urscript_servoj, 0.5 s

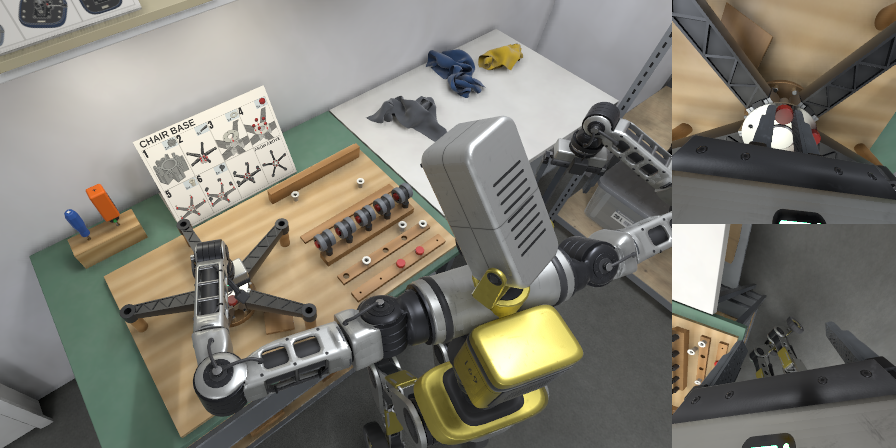R joints 134 89 -109 122 -75 111 -110, 300 -380 258, 0 0 -100, -57 -82 0, 110. L joints 65 98 -72 105 92 -83 -160, 318 502 117, 0 0 -100, -23 97 0, 24. Torso joints 373. Base. Camera -231 401 1124, 55 -18 -81, -31 -95 -1
servoj([2.3396, 1.5556, -1.8988, 2.1285, -1.3147, 1.9351, -1.9115]) # right
rq_move(0) # right
servoj([1.1291, 1.7088, -1.2500, 1.8296, 1.6006, -1.4437, -2.7861]) # left
rq_move(200) # left
set_torso([0.373])
set_base([0.000, 0.000, 0.0000])

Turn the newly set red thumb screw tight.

servoj([1.1274, 1.7057, -1.2471, 1.8270, 1.6006, -1.4452, -2.8289]) # left
rq_move(165) # left
